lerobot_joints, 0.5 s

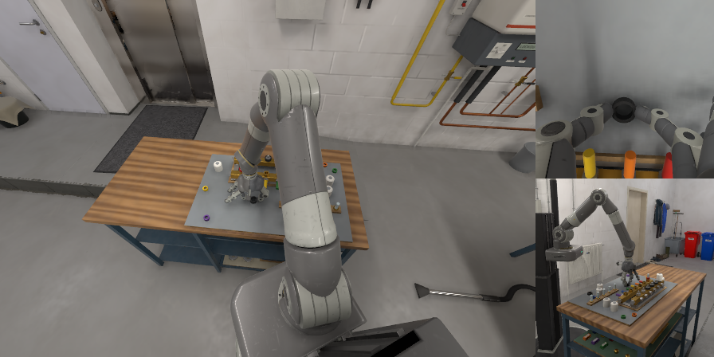R joints 12 42 12 113 -27 31 -55, 548 -17 35, 0 -1 -100, 48 88 -1, 29, tips 0 -29 175, 30 119 162, 0 23 177, -30 119 162. Torso joints 837. Base. Head -22 51. Camera 10 127 861, 59 -24 -77, -38 -92 0
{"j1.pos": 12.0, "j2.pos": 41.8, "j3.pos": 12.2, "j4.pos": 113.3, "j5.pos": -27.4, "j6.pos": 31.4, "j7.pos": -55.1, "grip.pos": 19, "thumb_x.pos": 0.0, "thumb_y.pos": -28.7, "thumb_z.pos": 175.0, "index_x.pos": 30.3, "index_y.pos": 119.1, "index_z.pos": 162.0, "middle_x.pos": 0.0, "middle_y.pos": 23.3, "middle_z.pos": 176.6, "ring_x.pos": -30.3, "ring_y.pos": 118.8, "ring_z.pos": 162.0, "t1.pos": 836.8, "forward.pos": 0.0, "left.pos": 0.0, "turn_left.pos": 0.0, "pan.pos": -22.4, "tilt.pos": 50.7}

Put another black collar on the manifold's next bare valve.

{"j1.pos": 13.1, "j2.pos": 38.8, "j3.pos": 13.4, "j4.pos": 113.9, "j5.pos": -27.1, "j6.pos": 34.2, "j7.pos": -56.9, "grip.pos": 9, "thumb_x.pos": 0.0, "thumb_y.pos": -10.1, "thumb_z.pos": 169.0, "index_x.pos": 30.3, "index_y.pos": 105.5, "index_z.pos": 171.1, "middle_x.pos": 0.0, "middle_y.pos": -2.4, "middle_z.pos": 166.6, "ring_x.pos": -30.3, "ring_y.pos": 103.5, "ring_z.pos": 172.3, "t1.pos": 836.8, "forward.pos": 0.2, "left.pos": 0.0, "turn_left.pos": 0.0, "pan.pos": -22.3, "tilt.pos": 50.7}
